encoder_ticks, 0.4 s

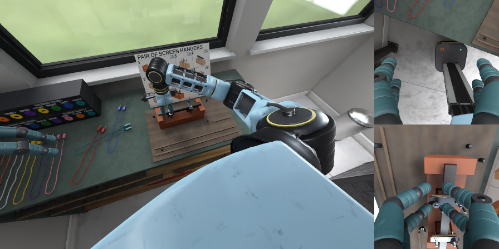R joints 49 38 -51 100 60 -105 64, 478 -185 137, -1 0 -100, 96 -28 0, 14, tips 18 -15 131, 19 15 131, -19 15 131, -19 -15 131. L joints 134 58 -105 121 -59 98 -28, 361 199 379, 0 0 -100, 0 -100 0, 112, tips 19 66 131, 19 -66 131, -19 -66 131, -19 66 131. Torso joints 744. Base. Head -36 58. Camera 109 -40 629, 42 -31 -85, -59 -81 0
2604,2477,1472,3187,2732,854,2772,14,18,-15,131,19,15,131,-19,15,131,-19,-15,131,3573,2704,854,3424,1380,3161,1734,112,19,66,131,19,-66,131,-19,-66,131,-19,66,131,744,0,0,2048,1636,2713

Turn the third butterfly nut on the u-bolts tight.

2649,2541,1413,3248,2800,880,2145,14,18,-15,131,19,15,131,-19,15,131,-19,-15,130,3573,2704,854,3424,1380,3160,1734,112,19,66,131,19,-66,131,-19,-66,131,-19,66,131,744,0,0,2048,1636,2713
